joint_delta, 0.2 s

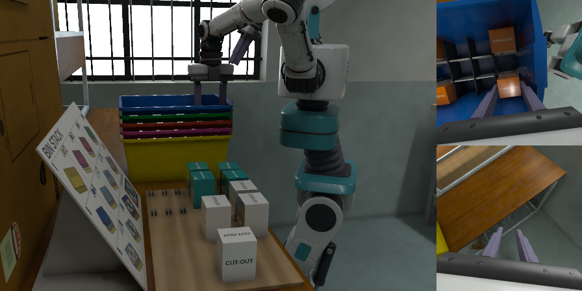R joints 145 73 -106 115 106 -94 57, 425 -327 1209, 45 9 -89, -20 -96 -20, 38. L joints -1 128 13 130 -54 74 -16, 310 309 1077, 0 0 -100, -83 -56 0, 59. Torso joints 387. Base. Camera -95 1447 1330, 30 -91 -27, -95 -32 2

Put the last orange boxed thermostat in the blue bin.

L498504502501500499502515
